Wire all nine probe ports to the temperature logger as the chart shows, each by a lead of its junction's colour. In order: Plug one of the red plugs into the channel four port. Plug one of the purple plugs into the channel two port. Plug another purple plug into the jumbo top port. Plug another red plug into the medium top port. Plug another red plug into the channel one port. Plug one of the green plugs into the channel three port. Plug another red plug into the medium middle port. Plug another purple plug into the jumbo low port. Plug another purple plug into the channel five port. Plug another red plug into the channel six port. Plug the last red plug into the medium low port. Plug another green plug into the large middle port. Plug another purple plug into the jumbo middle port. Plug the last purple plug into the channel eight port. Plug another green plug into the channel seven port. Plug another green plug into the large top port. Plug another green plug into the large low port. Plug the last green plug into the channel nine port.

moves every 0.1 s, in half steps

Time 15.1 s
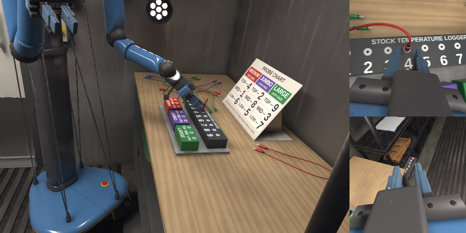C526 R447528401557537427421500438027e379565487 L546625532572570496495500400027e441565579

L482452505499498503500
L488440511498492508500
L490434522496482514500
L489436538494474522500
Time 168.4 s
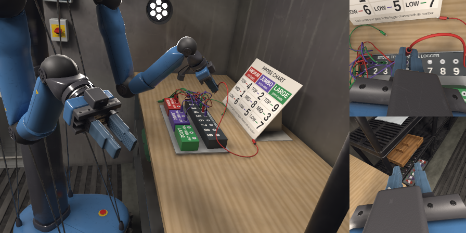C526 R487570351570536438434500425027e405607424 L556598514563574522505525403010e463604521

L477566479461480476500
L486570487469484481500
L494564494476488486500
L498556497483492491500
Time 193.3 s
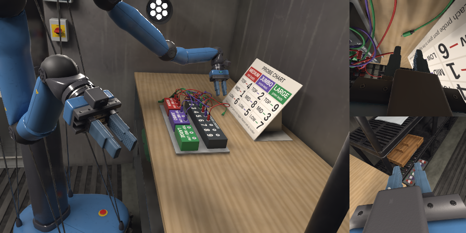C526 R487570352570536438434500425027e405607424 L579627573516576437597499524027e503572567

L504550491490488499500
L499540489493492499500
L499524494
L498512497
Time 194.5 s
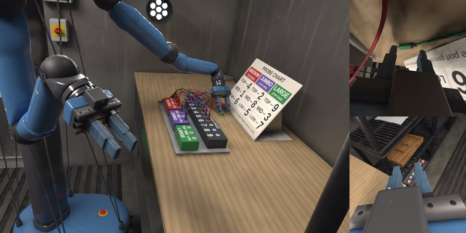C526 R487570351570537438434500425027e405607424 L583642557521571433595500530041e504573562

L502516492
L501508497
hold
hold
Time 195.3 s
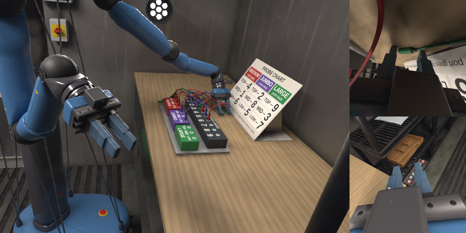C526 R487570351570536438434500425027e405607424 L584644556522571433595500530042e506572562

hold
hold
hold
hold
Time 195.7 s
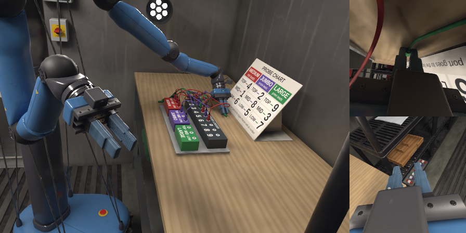C526 R487570351570536438434500425027e405607424 L584644556521571433595500530010e506572562

hold
hold
L500502500500500500517
hold
hold
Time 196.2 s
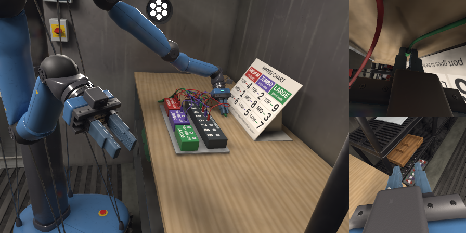C526 R487570351570536438434500425027e405607424 L584644556522571433595500530011e506572562

hold
hold
L499502498
hold
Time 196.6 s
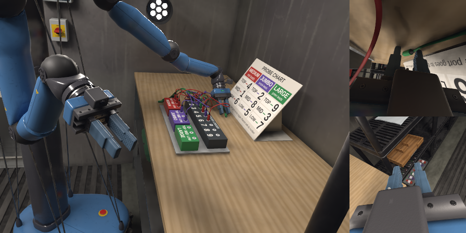C526 R487570352570536438434500425027e405607424 L584644556522571433595500531027e506572562

L499498498
L499496498
hold
hold
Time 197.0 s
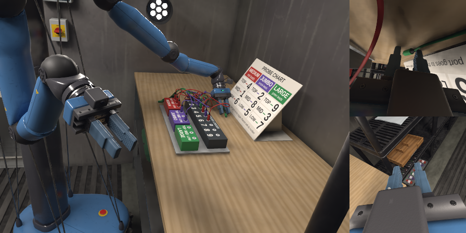C526 R487570351570536438434500425027e405607424 L584643556522571433595500530027e505572561

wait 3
L500498500
hold
hold
L506500494505500502500
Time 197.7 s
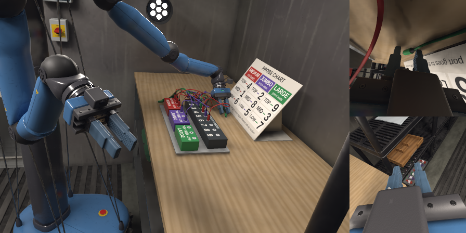C526 R487570351570536438434500425027e405607424 L584643556522571433595500530027e505573561

L512500489511500503500
L509502488
L502504495
hold
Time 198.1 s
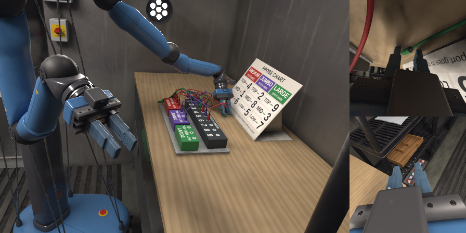C526 R487570351570537438434500425027e405607424 L586644554521574436595500530027e506573559

hold
L500500500500500500473
L500500500
L500500500
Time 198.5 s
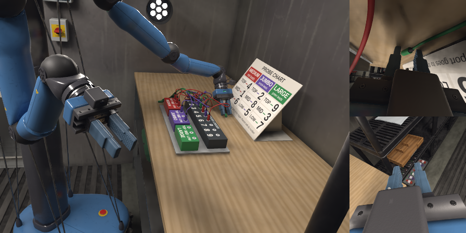C526 R487570352570536438434500425027e405607424 L586644554521574436595500530027e506573559

hold
L500500500500500500500
L500500500
hold
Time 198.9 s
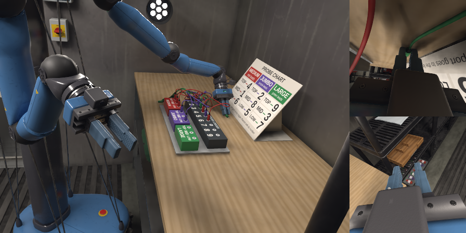C526 R487570351570536438434500425027e405607424 L585644554520574436595500530011e506573559

hold
L500484500
L497466499
L495452498503504498500
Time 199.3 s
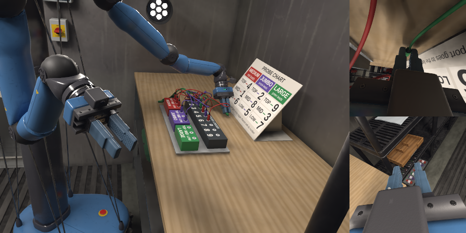C526 R487570352570536438434500425027e405607424 L586641554520574436595500530011e504576558

L495440498507510496500
L496428498515516494500
L497420495520524491500
L499410489525530488500
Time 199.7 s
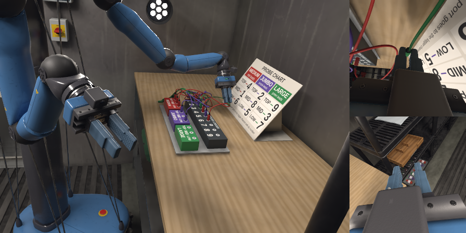C526 R487570352570536438434500425027e405607424 L584627554518579441597494521011e501580555

L499408482529536486500
L500420463532540484500
L501436444535542480500
L492462429535542476500
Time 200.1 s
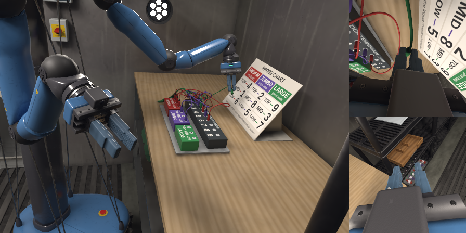C526 R487570352570536438434500425027e405607424 L584609548514589457598480491010e504580548

L482484420534540474500
L473496419534542474500
L465498421535544473500
L458498422535544476500
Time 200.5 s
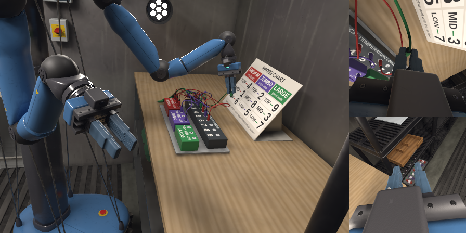C526 R487570351570537438434500425027e405607424 L580605531522594476583469454010e496589534

L454498423535546476500
L452498424535546473500
L450498425534544471500
L446498425531542469500
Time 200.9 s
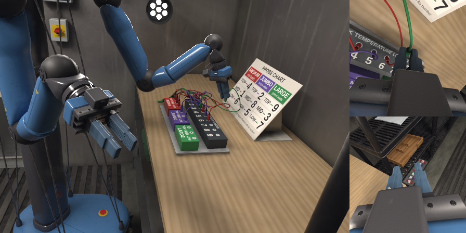C526 R487570351570537438434500425027e405607424 L568605512539592493551473418010e481598524

L440498426530540467500
L433496430528538468500
L429496435526536469500
L424502439524532470500
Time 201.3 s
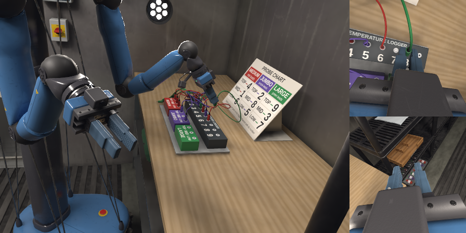C526 R487570351570536438434500425027e405607424 L553604496559581498519484403010e460605521

L423510445522528474500
L429522453517524477500
L441534460512518481500
L457542469508514486500
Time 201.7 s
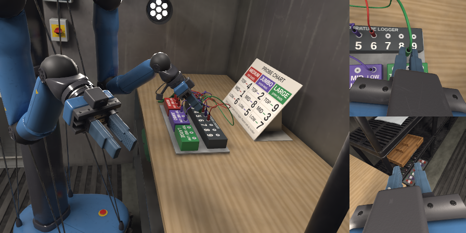C526 R487570351570536438434500425027e405607424 L538609486572569497499497400010e440607530

L472544475506510490500
L483542482
L490534487
L496518493500500500500
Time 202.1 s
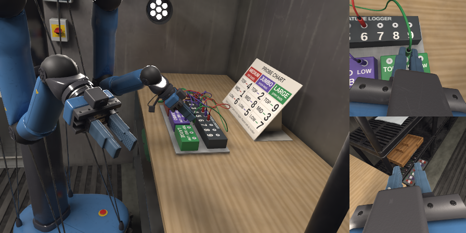C526 R487570352570536438434500425027e405607424 L533617481575566496495500400011e435607535

hold
hold
hold
hold
L497508499
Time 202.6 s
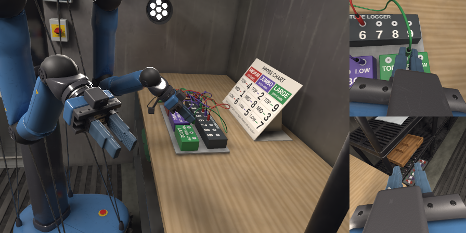C526 R487570352570536438434500425027e405607424 L533618481575566496495500400011e434607535

L496518500
L497522502
L498520501
L500518500
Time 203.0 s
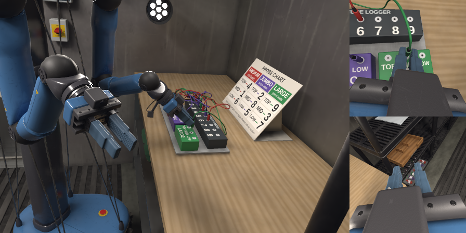C526 R487570351570536438434500425027e405607424 L533622481575566496495500400011e433607537

L500516500
L500512500
L500510500
hold
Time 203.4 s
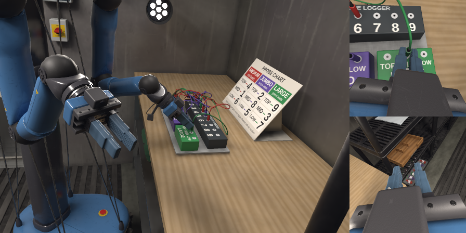C526 R487570351570536438434500425027e405607424 L533625481575566496495500400011e432606537

hold
hold
L500510500
L498518501501500502500
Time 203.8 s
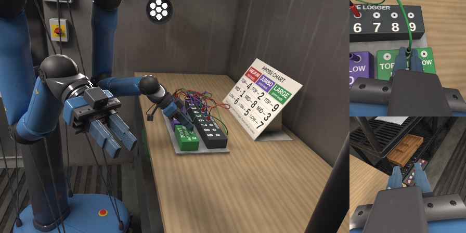C526 R487570351570536438434500425027e405607424 L533626481575565496495500400011e432606537

L498526501503500505500
L498532504504500507500
L496532505505500509500
L496526505
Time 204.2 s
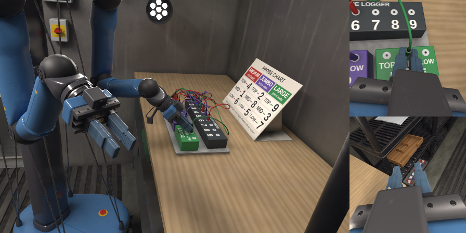C526 R486570351570536438434500425027e405607424 L533628481576565496494501400011e432606537

L496528505503500510500
L496526505
L499516503499500507500
L501504502498500504500
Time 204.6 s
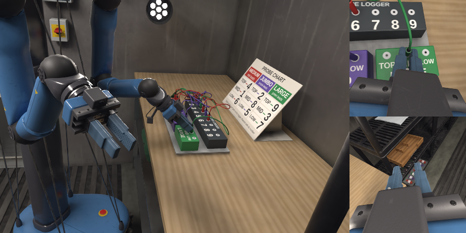C526 R487570351570536438434500425027e405607424 L533628481575565496494500400011e432606538

L500502500
hold
L500502500500500500500
hold
